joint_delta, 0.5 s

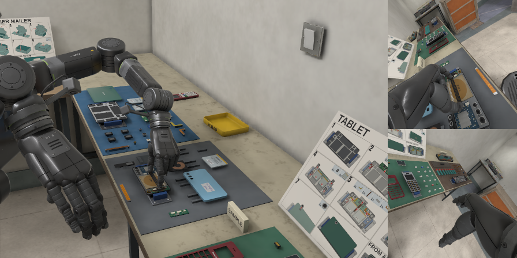R joints 112 66 -71 119 -105 110 -106, 431 -325 253, 0 0 -100, 88 -48 -1, 96, tips 15 -12 123, 21 106 124, 4 106 125, -13 107 122, -28 104 102. L joints 107 53 -112 105 113 -42 -17, 463 144 38, -15 -8 -99, -50 86 0, 48, tips 15 -4 124, 15 -91 125, 6 -43 70, -10 -40 62, -21 -39 56. Torso joints 231. Base. Camera 675 -837 647, -10 90 -42, 99 11 2

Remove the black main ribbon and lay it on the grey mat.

R500500500500500500500500 L508502505502505489504485t501480499i501519500m500500495r500499496l501499497 B500500500
